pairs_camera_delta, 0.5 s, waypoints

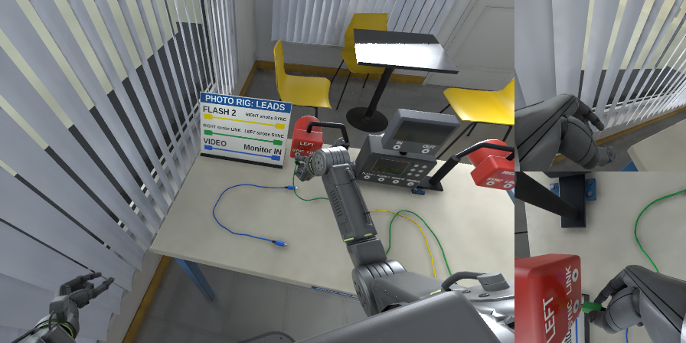R 137 -35 774, -50 -42 76, 30 74 61, 2, tips 12 30 104, 13 51 105, 5 38 53, -9 35 47, -18 35 43. L -352 242 522, 37 -12 92, 93 15 -35, 15, tips 12 -20 104, 12 -59 105, 6 -37 63, -8 -34 56, -18 -33 50. Base. Head -15 50. Camera 685, 0 -64 -77

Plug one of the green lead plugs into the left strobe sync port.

R: position x=+1 y=-5 z=+4 grip=-2 thumb thumb_x=+2 thumb_y=+20 thumb_z=-8 index index_x=+4 index_y=-20 index_z=-9 middle middle_x=+0 middle_y=+0 middle_z=+0 ring ring_x=+0 ring_y=+0 ring_z=+0 little little_x=+0 little_y=+0 little_z=+0 | L: position x=+0 y=+0 z=+0 grip=+1 thumb thumb_x=+0 thumb_y=+0 thumb_z=+0 index index_x=+0 index_y=+0 index_z=+0 middle middle_x=+0 middle_y=+0 middle_z=+0 ring ring_x=+0 ring_y=+0 ring_z=+0 little little_x=+0 little_y=+0 little_z=+0 | base forward=+0 left=+0 turn_left=+0.0 | head pan=+0.0 tilt=-0.1
